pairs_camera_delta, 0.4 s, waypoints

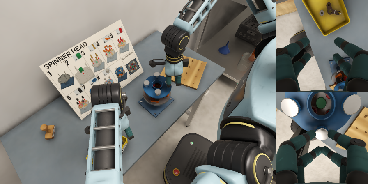R 146 -45 720, 13 57 81, 5 -82 56, 19, tips 18 -18 131, 19 17 131, -19 5 127, -19 -6 127. L -63 136 595, 5 56 83, -50 -70 50, 46, tips 19 31 131, 19 -31 131, -19 -32 131, -19 31 131. Base. Camera 739, -5 -56 -82

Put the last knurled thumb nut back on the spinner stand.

R: position x=-1 y=+0 z=-3 rotation rx=+0.4 ry=+4.3 rz=+6.1 grip=-15 thumb thumb_x=+0 thumb_y=+15 thumb_z=-5 index index_x=+0 index_y=-23 index_z=-10 middle middle_x=+0 middle_y=-11 middle_z=-5 ring ring_x=+0 ring_y=+10 ring_z=-5 | L: position x=+0 y=+0 z=+0 grip=-1 thumb thumb_x=+0 thumb_y=+0 thumb_z=+0 index index_x=+0 index_y=+0 index_z=+0 middle middle_x=+0 middle_y=+0 middle_z=+0 ring ring_x=+0 ring_y=+0 ring_z=+0 | base forward=+0 left=+0 turn_left=+0.0
